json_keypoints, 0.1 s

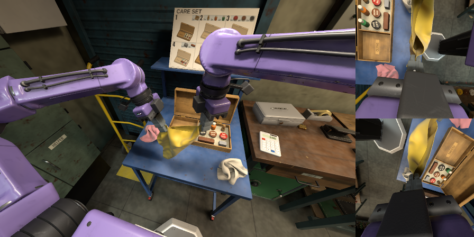R 404 9 1127, 0 0 -100, 84 55 0, 2. L 399 156 1078, -3 -44 -90, -100 6 1, 2. Base. Camera 129 23 1411, 70 20 -69, 27 -96 0
{"right": {"points": [404.0, 8.8, 1247.5, 395.0, 2.7, 1127.5, 413.3, 14.6, 1127.5]}, "left": {"points": [402.9, 209.1, 1185.9, 388.3, 156.4, 1078.5, 410.2, 155.2, 1078.3]}, "base": [0.0, 0.0, 0.000]}

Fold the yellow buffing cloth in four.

{"right": {"points": [396.3, 3.8, 1239.5, 387.2, -0.1, 1119.5, 405.7, 7.4, 1119.5]}, "left": {"points": [395.5, 205.8, 1198.3, 383.3, 165.1, 1085.6, 403.3, 164.3, 1085.5]}, "base": [0.1, 0.0, 0.000]}
